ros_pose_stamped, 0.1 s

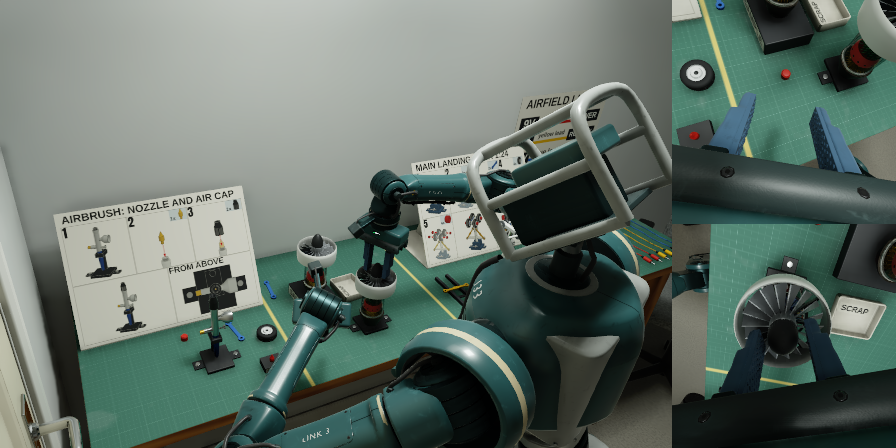R 443 -126 167, 1 1 -100, 99 13 1, 38. L 441 54 125, 46 -54 -71, -76 -65 0, 52. Base. Camera -145 720 885, 56 -65 -51, -73 -68 7
right_pose: {position: {x: 0.4435, y: -0.1255, z: 0.1667}, orientation: {x: -0.661, y: -0.750, z: -0.005, w: 0.000}}
right_gripper: {position: 0.0384}
left_pose: {position: {x: 0.4411, y: 0.0537, z: 0.1249}, orientation: {x: 0.839, y: -0.388, z: 0.346, w: 0.161}}
left_gripper: {position: 0.0523}
base: {forward: 0.0000, left: 0.0000, turn_left: 0.000}

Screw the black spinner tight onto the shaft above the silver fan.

right_pose: {position: {x: 0.4435, y: -0.1258, z: 0.1668}, orientation: {x: -0.464, y: -0.886, z: -0.004, w: -0.003}}
left_pose: {position: {x: 0.4410, y: 0.0539, z: 0.1250}, orientation: {x: 0.839, y: -0.388, z: 0.346, w: 0.161}}
base: {forward: 0.0000, left: 0.0002, turn_left: 0.000}
